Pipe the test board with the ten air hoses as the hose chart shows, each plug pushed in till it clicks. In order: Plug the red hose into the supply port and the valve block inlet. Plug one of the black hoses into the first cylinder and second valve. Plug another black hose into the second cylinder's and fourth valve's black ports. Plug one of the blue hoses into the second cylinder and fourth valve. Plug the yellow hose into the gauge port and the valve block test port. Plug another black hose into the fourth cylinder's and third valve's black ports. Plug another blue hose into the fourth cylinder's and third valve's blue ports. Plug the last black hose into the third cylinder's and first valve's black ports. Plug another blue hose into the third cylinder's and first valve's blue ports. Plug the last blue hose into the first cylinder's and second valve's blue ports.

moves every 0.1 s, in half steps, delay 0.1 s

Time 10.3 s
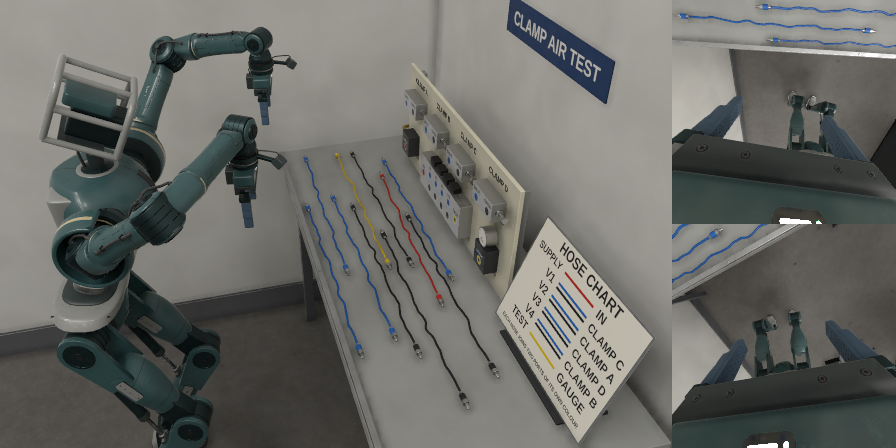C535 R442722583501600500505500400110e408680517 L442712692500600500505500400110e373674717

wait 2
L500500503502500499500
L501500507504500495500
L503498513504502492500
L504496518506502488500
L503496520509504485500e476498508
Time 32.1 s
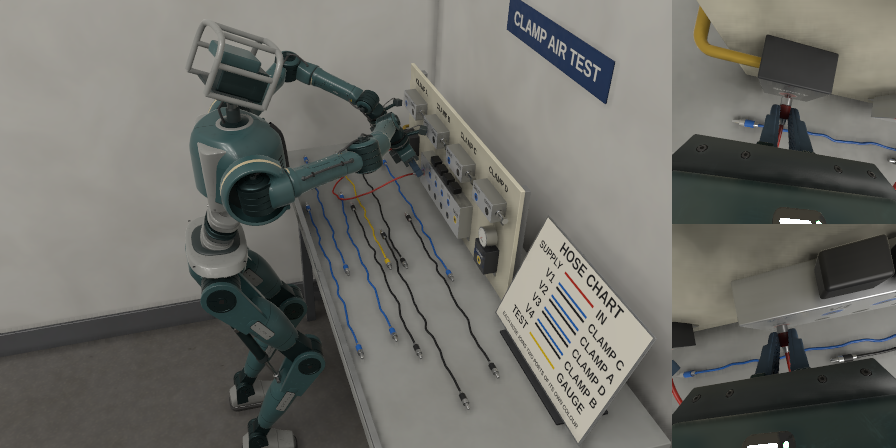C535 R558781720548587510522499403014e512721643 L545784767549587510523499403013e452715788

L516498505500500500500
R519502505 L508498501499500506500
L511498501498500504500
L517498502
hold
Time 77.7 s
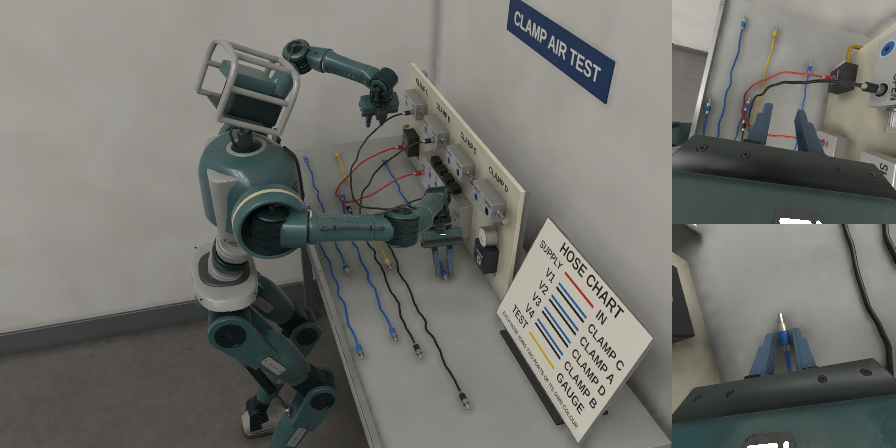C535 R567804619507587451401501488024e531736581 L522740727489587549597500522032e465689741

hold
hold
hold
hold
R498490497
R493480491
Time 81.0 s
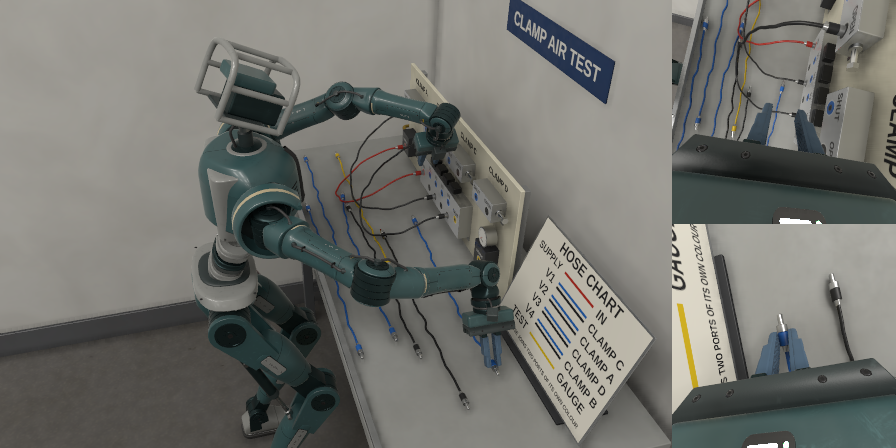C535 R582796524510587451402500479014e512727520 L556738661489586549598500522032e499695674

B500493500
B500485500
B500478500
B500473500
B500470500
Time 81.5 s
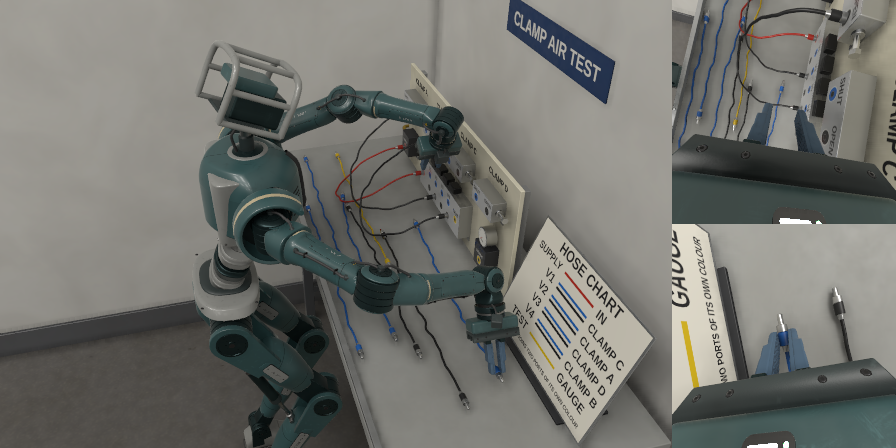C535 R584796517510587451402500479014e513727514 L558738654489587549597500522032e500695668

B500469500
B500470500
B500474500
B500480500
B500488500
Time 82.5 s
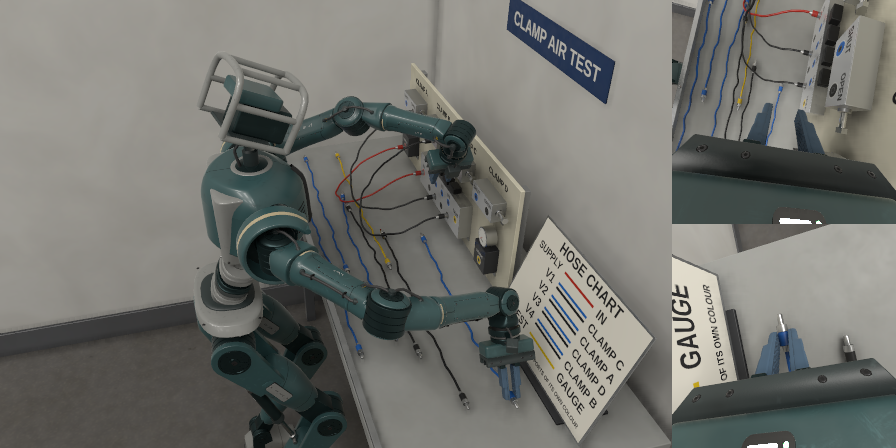C535 R588796500510587451402500479014e517727496 L562738637489586549597500522032e504695650

hold
hold
R501500494 L500520500
R503500488 L500544500
R504500479 L500572500
R505500474 L500592500
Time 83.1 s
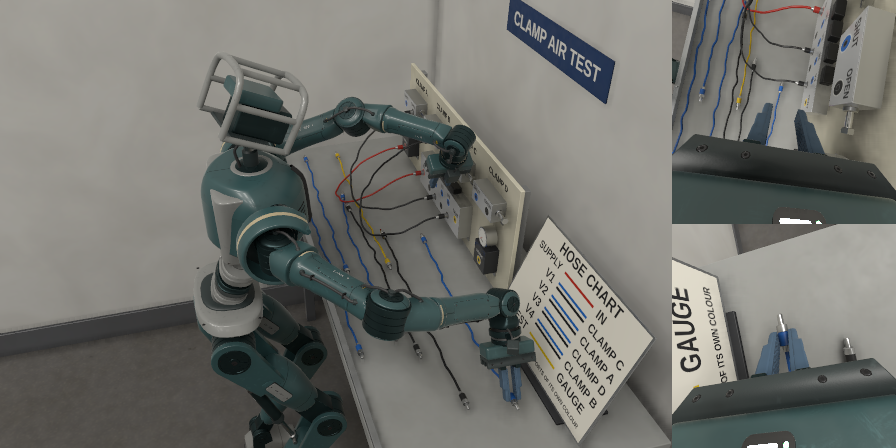C535 R588796499510587451402500479014e517727495 L562742637489586549598500522032e505696651

R507500469500498500500 L501602502
R505500468 L501604502
R505500468 L500604500
R507498469 L499604498
R505498471 L499602498
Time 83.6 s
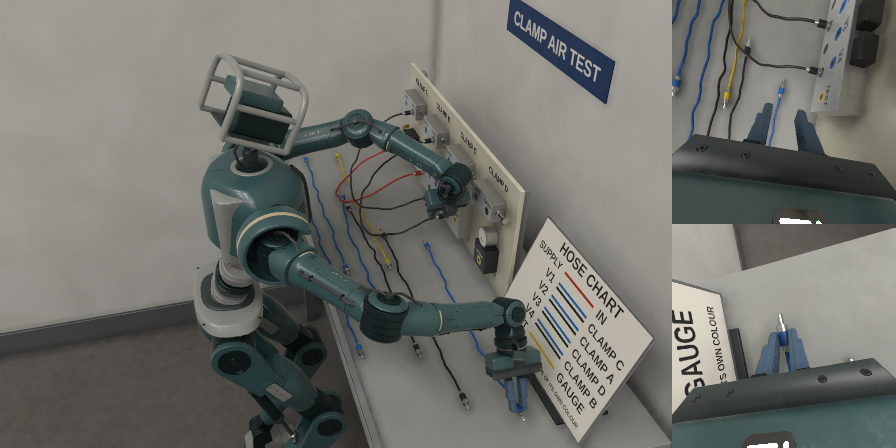C535 R590796490510587451402500479014e516728494 L562770637488586549597500523032e509708654

R505500471499498498500 L500598500499502498500
R506500478 L500578500e507552502
R503500485 L500554500
R501500492 L500526500
hold
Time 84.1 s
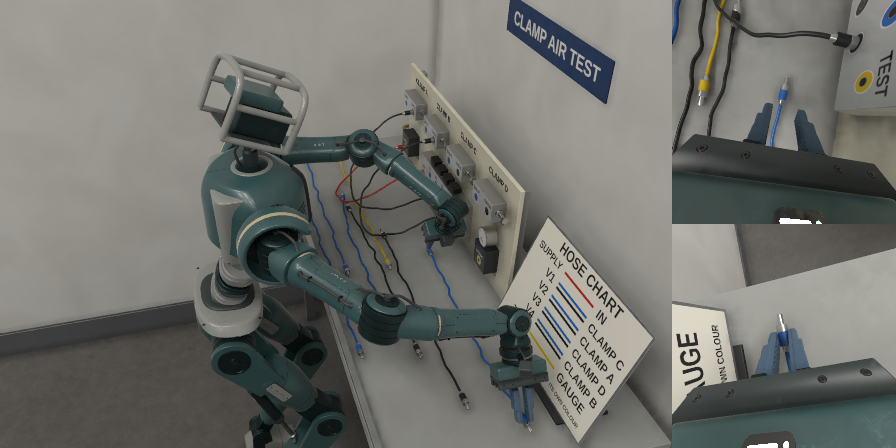C535 R591796484511586451402500478014e515728493 L562793637489587549598500522032e511722654

hold
hold
L497512512500502500500
L493524523500504500500
L491532530500504500500
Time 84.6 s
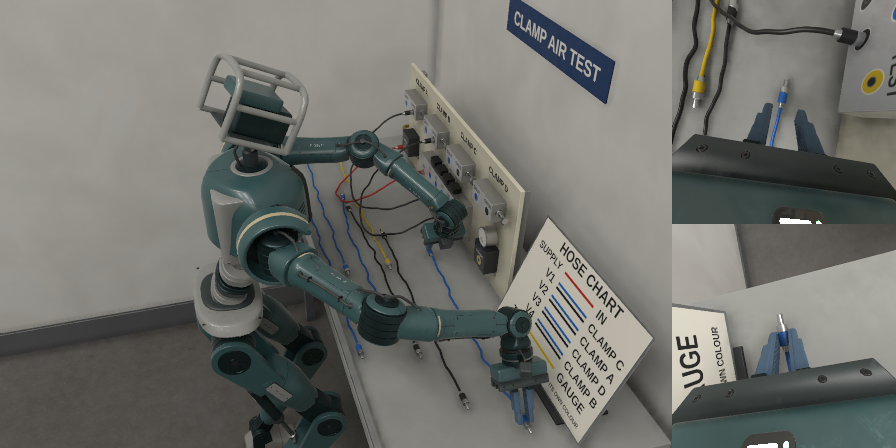C535 R591796483511586451402500478014e515728493 L561796639490587549598500521032e511722655

L491534530500506500500
L493534521
L497530510e501526514
L499524506e499528511
L500518503
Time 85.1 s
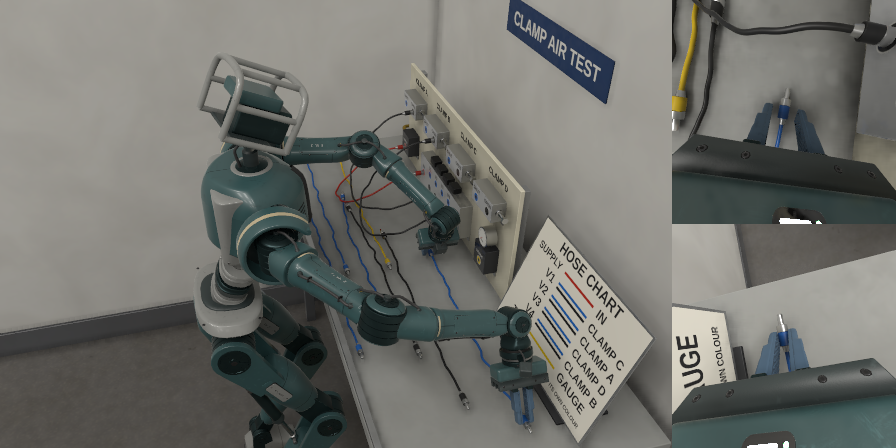C535 R591796483511586451402500478014e515728493 L559804644491587549598500518032e512726661

L500510500
hold
hold
L500504497
L504500495498500501468
hold
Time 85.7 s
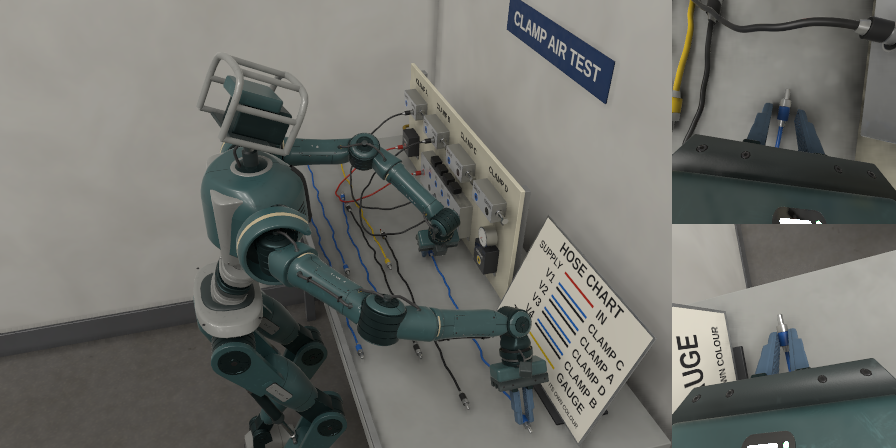C535 R591796483511586451402500478014e515728493 L559805645491586550598500518032e512728661

hold
hold
hold
hold
hold
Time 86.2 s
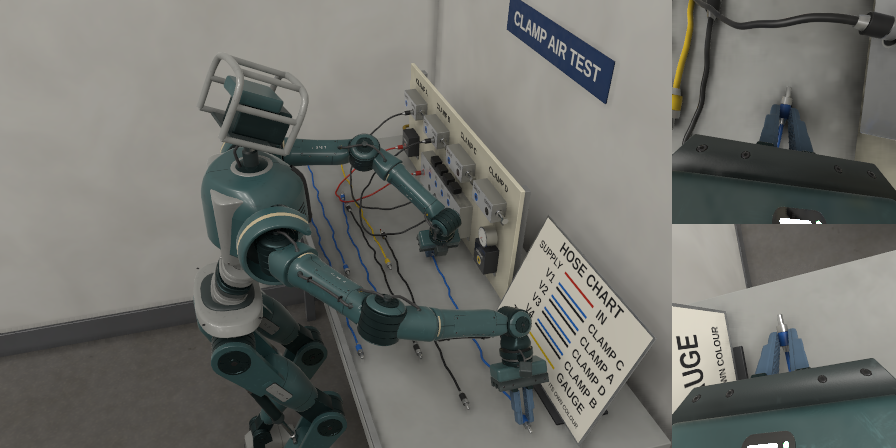C535 R591796483511586451402500478014e515728493 L560805644491587549598500518013e512728661

hold
R498494507 L498484494
R497488515 L495466484
R494482528 L492444473
R491474540501498502500 L489428473500502500500
R489466557501490502500 L488414491500510500500
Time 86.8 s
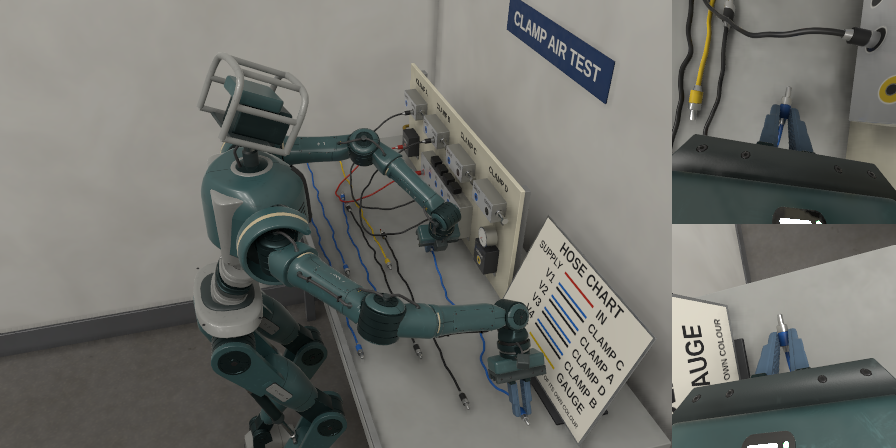C535 R590793488512586451403500477014e514727493 L558796640491587549598500518013e512724660

R485460575500484500500 L489408516500516500500
R482452588500480500500 L489404531500520500500
R481450593500476500500e504474505 L491404540500522500500
R481452593500474500500e505474506 L490402543501522502500
R481452596500474500500 L490402543501522502500
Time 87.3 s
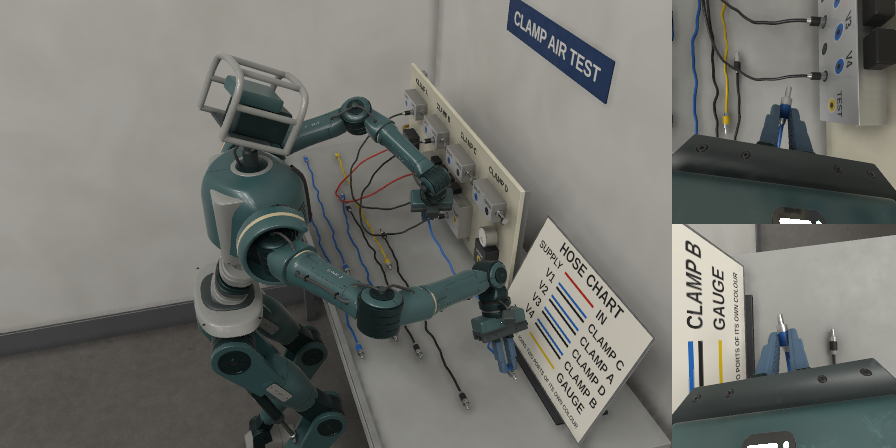C535 R586781510521586454408500460014e514722492 L555770646501587550600499500013e508705671

R481452596500476500500 L492402542500524500500
R481450596500476500500 L490402543500524500500
R481452596501476502500 L490402543501524502500
R480452594501476502500 L490404543501524502500
R481456596500474500500 L490410543500522500500
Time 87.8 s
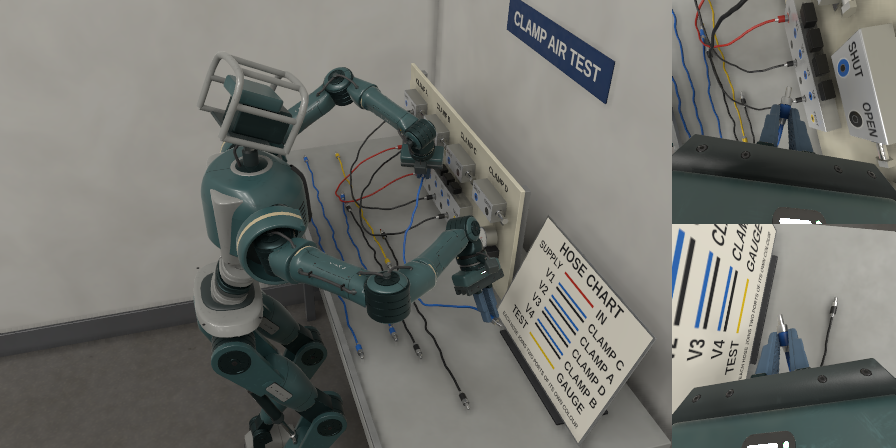C535 R580767537531586460420501440014e518717497 L553743658512587549597499477013e497689685

R481462599500474500500 L490424543500522500500e455466540
R480476602500474500500 L490452543501524502500
R479490603500474500500e532482554 L489480544501526502500
R478498606500472500500e531484559 L490494546500526500500
R477500607500472500500e531490562 L488498547500526500500
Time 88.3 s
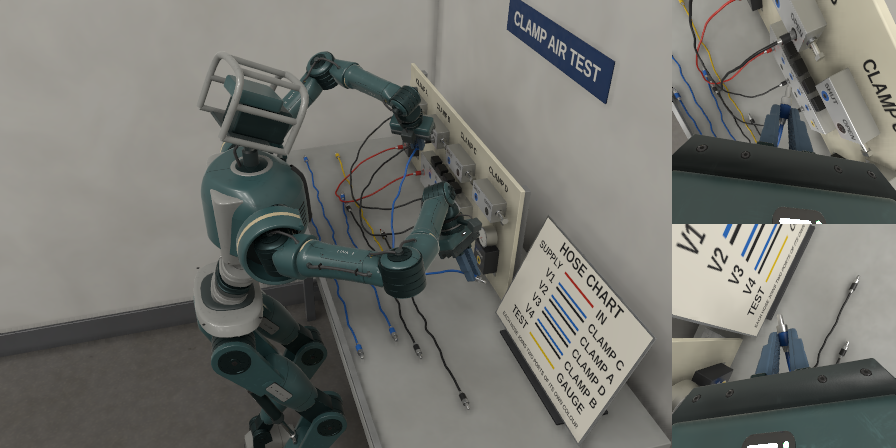C535 R574760565540586468438500422014e526712509 L549729670523586545589500454013e486683698

R477500607500472500500e529492566 L490500546500526500500
R477500607502472499500 L490500546500526500500
R477500607502472499500 L487500545498526501500
R477500607500472500500 L487500545498526501500
R478500608500472500500 L489504544500526500500
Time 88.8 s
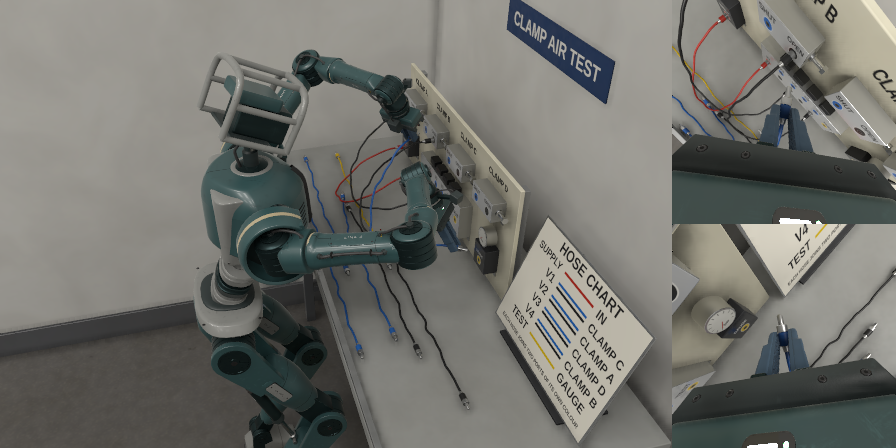C535 R567760594548586480461500408014e533710528 L546729682534587537574499433013e475686712

R478502608500472500500 L489510544500526500500
R477504607500472500500 L487514545500526500500
R477502607502472499500 L487516545500528500500
R476502610502472499500 L487518545500528500500
R476502610502472499500 L487518545500526500500
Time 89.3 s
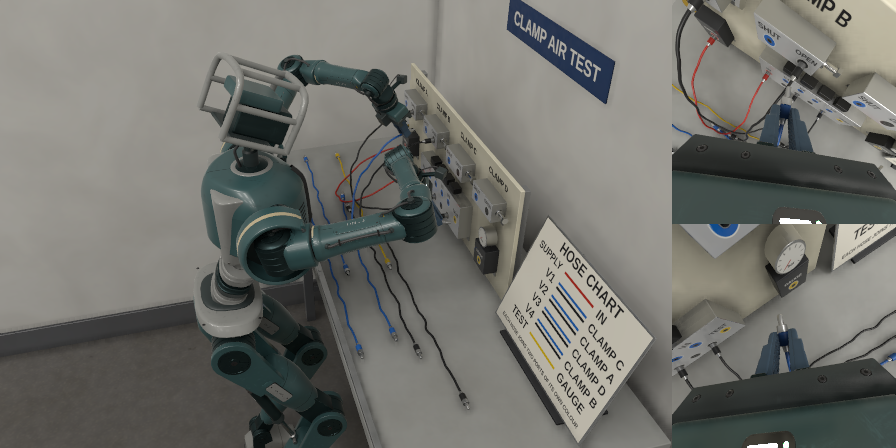C535 R561760624552585493487500401014e536709551 L543732695543586527554499416013e462694725

R475504608500472500500 L486518544500526500500
R475504608500472500500 L486516544500526500500
R475504608502472499500 L486516544500526500500e453528521
R477504604502472499500 L490516543500526500500
R490516584502478499500 L503516536500520500500
